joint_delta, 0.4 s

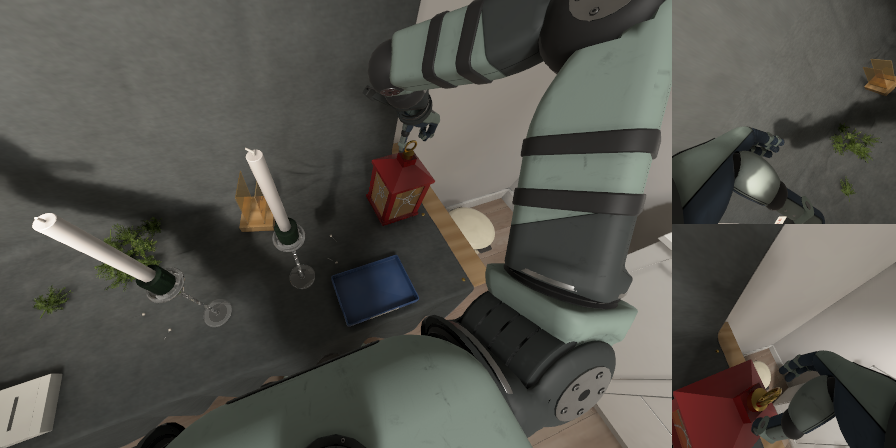R joints 142 21 22 100 68 -13 37, 508 -361 265, -1 0 -100, 30 -95 0, 61, tips 13 3 104, 20 77 106, 5 76 105, -8 34 55. L joints 167 40 -39 42 -64 -75 0, 418 553 519, 0 0 -100, -98 19 0, 81, tips 13 10 103, 18 -89 104, 3 -90 105, -11 -90 102. Torso joints 769. Base. Head -20 59. Camera 117 -21 687, 48 -18 -86, -34 -94 0

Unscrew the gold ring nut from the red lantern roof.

R462503499511481534533472t500514500i500486500m500486500r500500500 L501500499500500500500500t500500500 B500500500
